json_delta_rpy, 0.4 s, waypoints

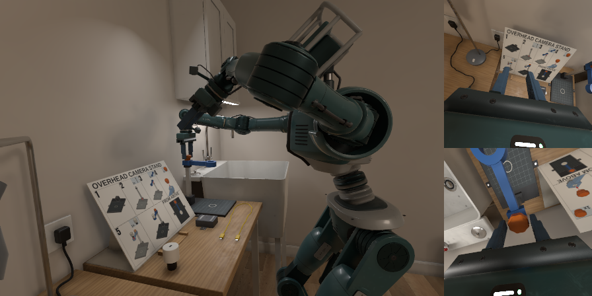R 617 -318 1008, 1 0 -100, 33 94 0, 49. L 484 153 1169, 74 -12 -67, -15 -99 0, 36. Base. Camera 297 817 1169, 12 -99 -11, -99 -12 -5

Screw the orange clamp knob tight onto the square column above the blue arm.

{"right": {"position": {"x": 0.0, "y": -0.3, "z": 0.0}, "rotation": {"roll": 0.3, "pitch": 0.0, "yaw": 0.7}, "grip": 0.08}, "left": {"position": {"x": 0.2, "y": -0.1, "z": 0.3}}, "base": {"forward": -0.1, "left": -0.2, "turn_left": 0.0}}
